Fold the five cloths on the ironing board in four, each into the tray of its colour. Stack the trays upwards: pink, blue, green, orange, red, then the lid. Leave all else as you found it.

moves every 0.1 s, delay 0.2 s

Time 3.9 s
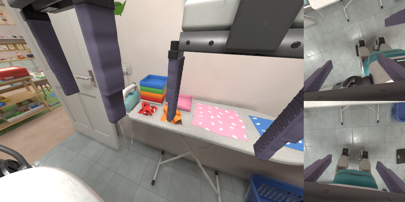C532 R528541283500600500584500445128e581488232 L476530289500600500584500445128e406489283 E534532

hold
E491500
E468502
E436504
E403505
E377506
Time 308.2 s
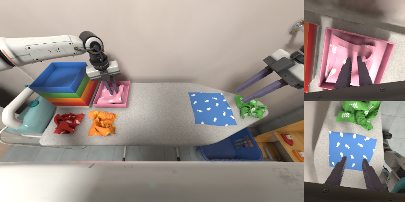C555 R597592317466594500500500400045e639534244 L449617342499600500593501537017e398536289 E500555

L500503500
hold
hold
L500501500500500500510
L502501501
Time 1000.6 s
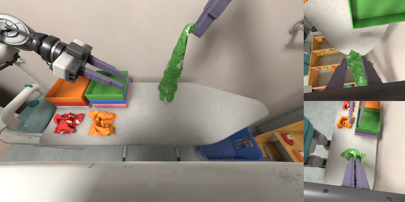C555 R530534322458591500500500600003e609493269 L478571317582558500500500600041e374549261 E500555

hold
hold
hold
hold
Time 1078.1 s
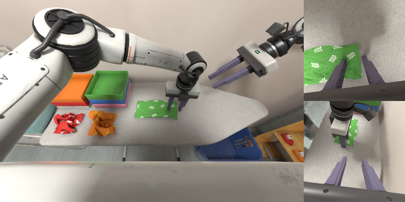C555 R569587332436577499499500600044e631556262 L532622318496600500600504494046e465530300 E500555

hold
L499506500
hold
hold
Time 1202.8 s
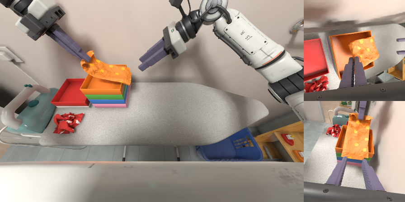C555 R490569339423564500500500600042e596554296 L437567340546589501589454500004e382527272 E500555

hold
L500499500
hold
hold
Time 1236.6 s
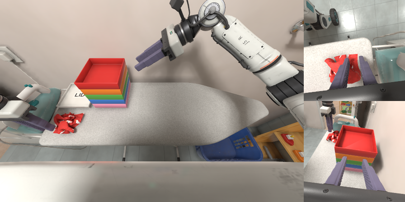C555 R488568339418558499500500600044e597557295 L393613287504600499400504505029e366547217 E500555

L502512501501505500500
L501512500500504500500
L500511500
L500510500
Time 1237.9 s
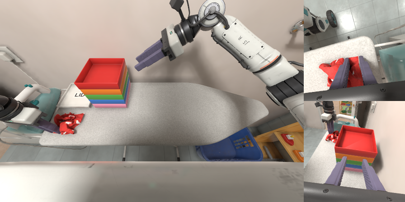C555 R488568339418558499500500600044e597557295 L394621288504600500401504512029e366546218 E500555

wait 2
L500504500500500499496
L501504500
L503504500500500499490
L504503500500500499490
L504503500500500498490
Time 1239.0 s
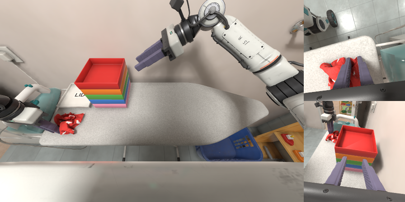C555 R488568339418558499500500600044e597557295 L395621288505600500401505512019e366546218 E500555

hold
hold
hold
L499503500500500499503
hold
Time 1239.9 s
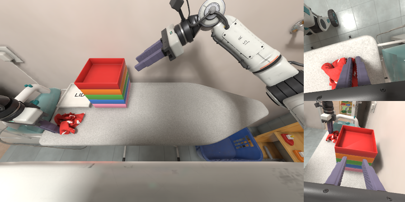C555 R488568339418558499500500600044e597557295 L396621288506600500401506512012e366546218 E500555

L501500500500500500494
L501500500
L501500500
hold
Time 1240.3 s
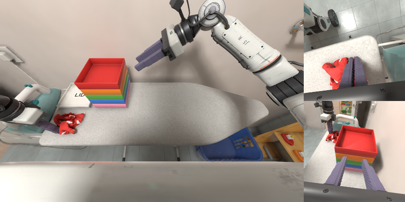C555 R488568339418558499500500600044e597557294 L397621288506600500401506512004e366546218 E500555

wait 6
L501493501500499502500
L501486501500499504500
L502482501500500505500
L503480502500501504500
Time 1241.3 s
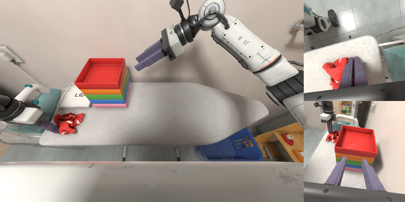C555 R488568339418558499500500600044e597557295 L397618288503600500401503512004e366545219 E500555

L504479503
L505478502500502500500
L505479502500503500500
L505480502
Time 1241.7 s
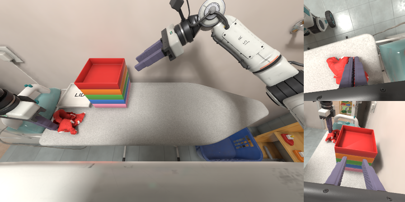C555 R488568339418558499500500600044e597557294 L399609289500600500401500513004e366544221 E500555

L504482503499502500500
L504485503
L502491501
L501497500
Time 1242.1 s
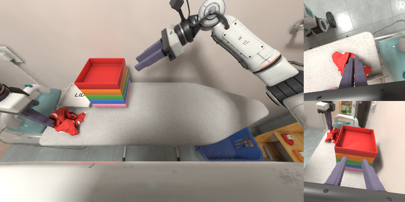C555 R488568339418558499500500600044e597557295 L400602290500600500401500516004e365542224 E500555

hold
hold
hold
hold
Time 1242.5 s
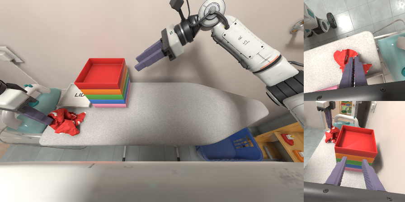C555 R488568339418558499500500600044e597557295 L401600290500600499401500516004e365542225 E500555

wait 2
R504500500500500500497 L504491501500503500500
R508499499500500501495 L508481501500507500500
R511499499 L511477502499508500500
R511499500500500501500 L511478501499508500500
R510499500500500501494 L512478502499508500500
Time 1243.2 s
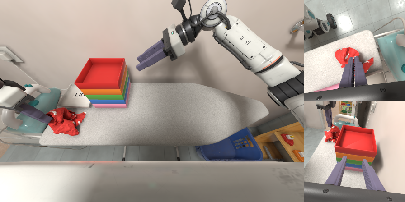C555 R491568338418557500500500600043e600557293 L404594290500600499403500524004e365540228 E500555

R510499499500500501495 L513477502499508500500
R511499498500500501500 L515477502499508501500
R512499498500500502500 L516478502499509501500
R512499499 L517478502498510500500
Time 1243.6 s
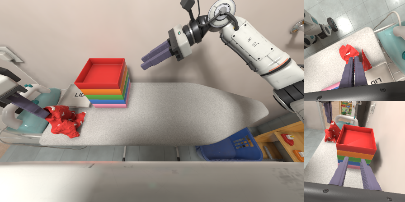C555 R495568338417556500500500600034e603558291 L409585291499600498406500534004e366535235 E500555

R512499499500500501500 L518479501498511500500e505480517
R512499498500500501500 L520479502499512501500e507478519
R513499498 L522478502499512501500
R514499498500500501500 L524479502498513501500
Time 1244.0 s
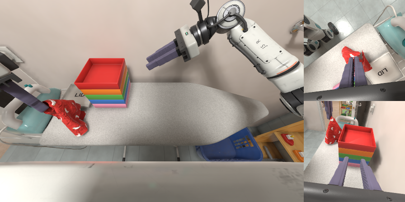C555 R500567337416554500500500600034e607559288 L416575292498600497413500549004e368527243 E500555

R514499498500499502500 L525479502498513501500
R515500498 L526479502499513501500
R514499497500500501500 L527480502499514501500
R513499497500500501500 L527481503498514501500
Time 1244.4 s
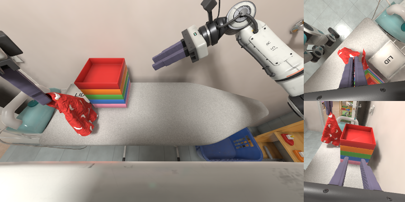C555 R507567336415552499499500600034e611559285 L428564293494600495426499567004e374518254 E500555

R513499497500500502500 L527482503498514501500
R513499498 L526484503499515501500
R512499498500500501500 L526485502499515501500e520479516
R511499498500500501500 L526485502499515501500e522474511
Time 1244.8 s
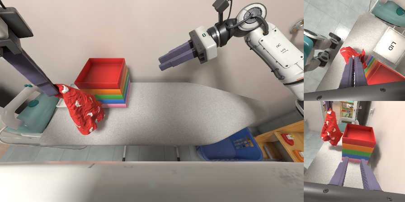C555 R513566335413550500500500600034e615560281 L440556294491599494442499582004e382509264 E500555

R511499498500500501500 L526485503499516501500e524475510
R512499498500500501500 L526486503500517502500e525478510
R511499498500500502500 L526487503500517502500e526477507
R511499498 L526487503499516501500e526480507
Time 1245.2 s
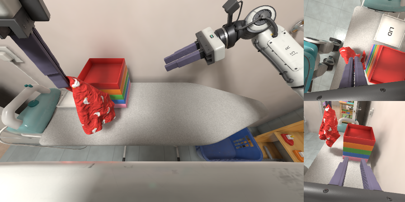C555 R518566334413549500500500600034e618560278 L452550295487599496464499593004e393498269 E500555

R510499498500500501500 L526488503499516501500e525485510
R509499498500500501500 L525489503500517502500e525485508
R509499498 L523490503500517502500e525484503
R509499498500499501500 L522490504500516502500e524487503
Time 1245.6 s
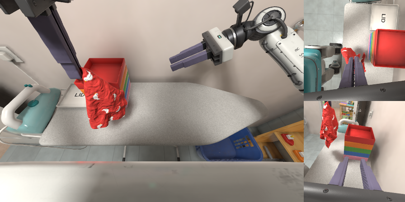C555 R522566333412547500500500600034e621561275 L463545297483599499489499599004e404490272 E500555

R508499498500499502500 L520491504500515501500e521489502
R505500499 L512495503500510501500e513492500
hold
hold
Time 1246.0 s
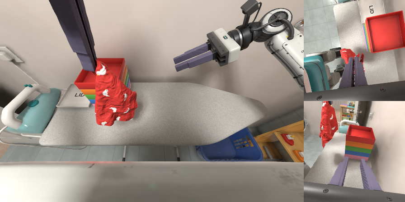C555 R526565333411545500499500600034e622561273 L471541298481598502509500600004e413485273 E500555

hold
hold
hold
R503499499 L508496503500507500500
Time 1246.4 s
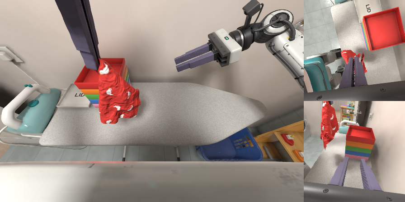C555 R526565333411545499499500600034e622561273 L471541298481598502510500600004e413485273 E500555

R507499498500500501500 L516493506501514501500e517493502
R509499497 L520492508501517502500e522488498
R509499497500500501500 L520492509501517503500e521491500
R508499497500500501500 L518493510501517502500e519496504
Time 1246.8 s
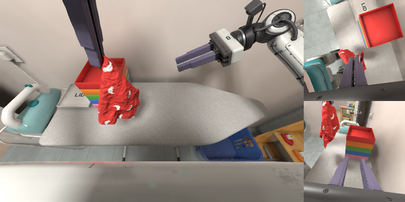C555 R528565332410544499499500600034e623561271 L476539300480598506526499596004e419483273 E500555

R507499497 L517494511501516502500e517495501
R506499497500500501500 L516494511501516502500e517493497
R506499497 L516494511502516502500e515495499
R506499497499500501500 L514495512502516502500e512499503
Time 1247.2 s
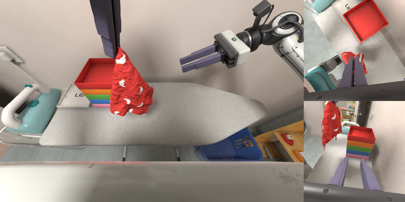C555 R531564331410543500499500600034e626561268 L483536304479597512547499588004e427480274 E500555

R505499497499500501500 L513496513501516501500e510502505
R505500498500500501500 L512496512501516501500
R504500498 L510497511501516502500
R503499497500500501500 L509497511502516502500
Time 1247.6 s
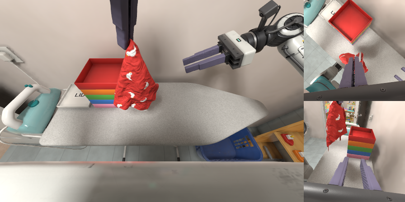C555 R533564330409542499500500600034e627561266 L489534310480596519567499574004e432480275 E500555

R503499498500500501500 L508498510502515501500
R503500498500500501500 L508498510502515500500
L507498511502515500500
R502500498 L507498511502514500500
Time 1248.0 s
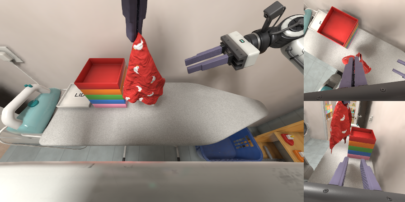C555 R535564329409541500500500600034e628561265 L493533314483595525583500556004e433482278 E500555

R502500498 L507499510502514501500
R502500498 L507499510502514501500
R502500499 L506498509501514500500
R502500499500500501500 L505498510501513500500
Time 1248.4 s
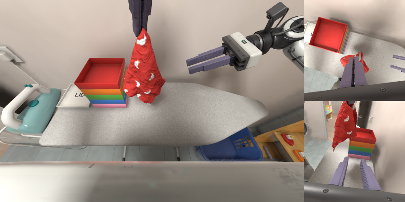C555 R536564328408540500500500600034e628560264 L497532320489594532594499534004e433484279 E500555

R501500499 L505499510502513500500e497502501
R501500498 L505499509502513500500
L503499508501512501500
R501500499 L503500509501512501500
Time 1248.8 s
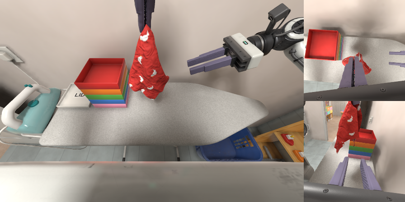C555 R536564327408539500500500600034e629560263 L499531324496593535599499515004e431485280 E500555

L503499509502512500500
R501500499 L502499508501511500500
L501500507501510500500
R500500499 L501500505501506500500
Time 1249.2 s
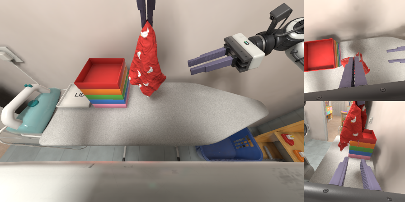C555 R537564327408539500500500600034e629560262 L500531327501593537600500499004e429487282 E500555

hold
hold
hold
hold
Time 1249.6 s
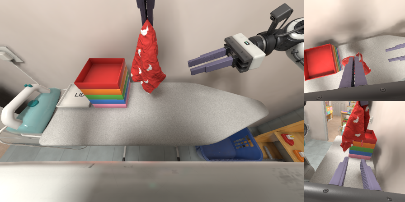C555 R537564327408539500500500600034e629560262 L500531329504593538600500491004e428488283 E500555

hold
hold
hold
hold
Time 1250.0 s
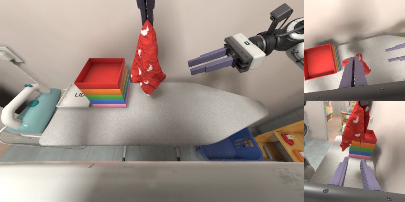C555 R537564327408539500500500600034e629560262 L500531329503593538600500491004e428488283 E500555

hold
hold
hold
hold
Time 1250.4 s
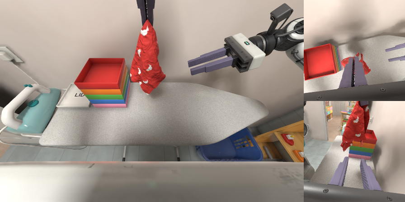C555 R537564327408539500500500600034e629560262 L500531329503593538600500491004e428488283 E500555

hold
hold
hold
hold
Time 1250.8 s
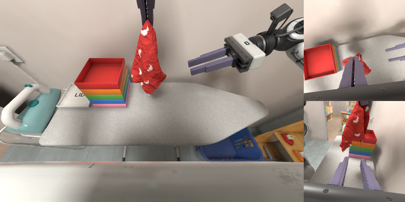C555 R537564327408539500500500600034e629560262 L500531329503593538600500491004e428488283 E500555

hold
hold
hold
hold
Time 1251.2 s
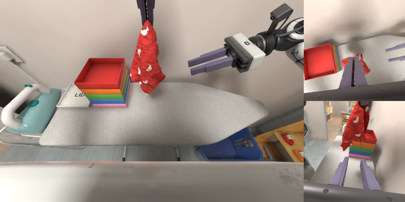C555 R537564327408539500500500600034e629560262 L500531329503593538600500491004e428488283 E500555

hold
hold
hold
hold
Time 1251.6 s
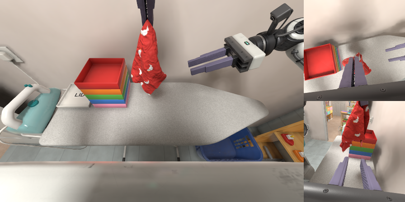C555 R537564327408539500500500600034e629560262 L500531329503593538600500491004e428488283 E500555

hold
hold
hold
hold
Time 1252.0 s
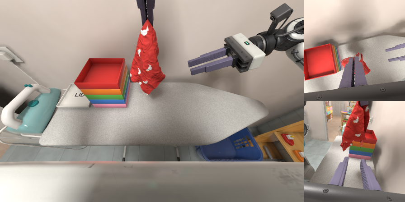C555 R537564327408539500500500600034e629560262 L500531329503593538600500491004e428488283 E500555

hold
hold
hold
hold
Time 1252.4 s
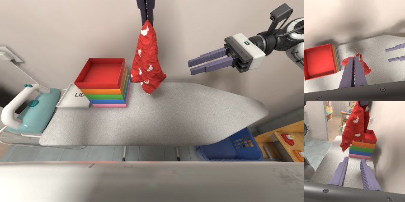C555 R537564327408539500500500600034e629560262 L500531329503593538600500491004e428488283 E500555

hold
hold
hold
R500500500500499501500 L501500500500503500500
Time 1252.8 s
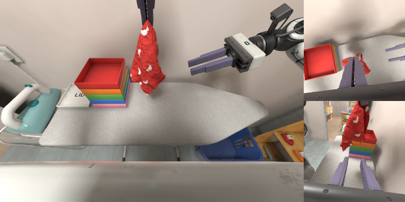C555 R537564327408539500500500600034e629560262 L500531329503593538600500491004e428488283 E500555

R500499500500498501500 L502500499500506500500
R501498500500498500500 L502500499500507500500
R501498500500498500500 L503500499500507500500
R501498500500498500500 L503500499500508500500
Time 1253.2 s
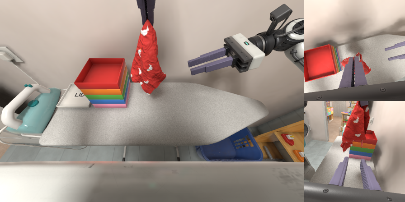C555 R537563326408539498497500600034e629560263 L501531328506593537599500485004e427489283 E500555

R501498500500497501500 L503500499500509500500
R500497500500497501500 L502500499500509500500
R500498501500497500500 L503500499500509500500
R501498500500497500500 L503501498500509500500
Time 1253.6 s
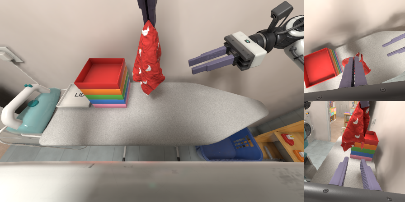C555 R537562327408538494494500600034e628561265 L502531328511593536596500472004e426491284 E500555

R502498500500497500500 L503500498500509500500
R501498500500497501500 L503500499499510500500
R501498500500497501500 L503500499499510500500
R501498500500497500500 L503500499500510500500
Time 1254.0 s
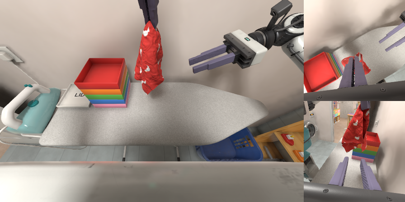C555 R538561327408538490489500599034e626561268 L503531327515593535592500460004e424493285 E500555

R501497500500497500500 L504500498500510500500
R501497500500497501500 L504500498500510500500e498501501
R501497500500497501500 L503500499500510500500
R501498500500497500500 L503500498500510500500
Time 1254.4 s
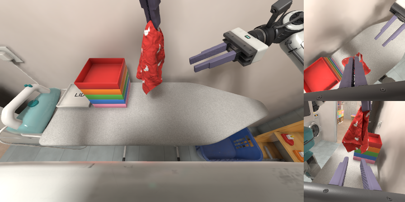C555 R538560327408537485484500599034e624561270 L505531326521593531583500445004e423494286 E500555

R501498500500497500500 L503500498500510500500
R501498500500497500500 L503500499500510500500
R501498500500497500500 L504500499500510500500
R501498500500498501500 L504500498500510500500
